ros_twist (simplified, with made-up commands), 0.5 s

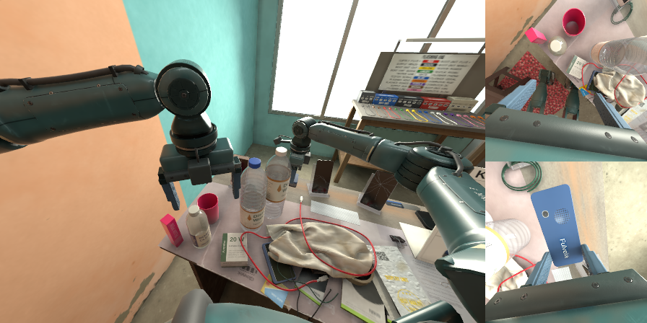R 551 -339 97, 1 1 -100, 81 -58 1, 57. L 352 -5 275, 0 0 -100, 0 -100 0, 110. Base. Head -14 36. Camera 114 -21 530, 78 -20 -59, -24 -97 0

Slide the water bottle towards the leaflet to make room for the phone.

right_twist: {linear: {x: -0.152, y: -0.089, z: 0.061}, angular: {x: 0.00, y: 0.00, z: -0.20}}
right_gripper: {position: 0.045}
left_twist: {linear: {x: 0.000, y: 0.000, z: 0.000}, angular: {x: 0.00, y: 0.00, z: 0.00}}
left_gripper: {position: 0.110}
cmd_vel: {linear: {x: 0.000, y: 0.000}, angular: {z: 0.000}}
head: {pan: 0.00, tilt: 0.00}
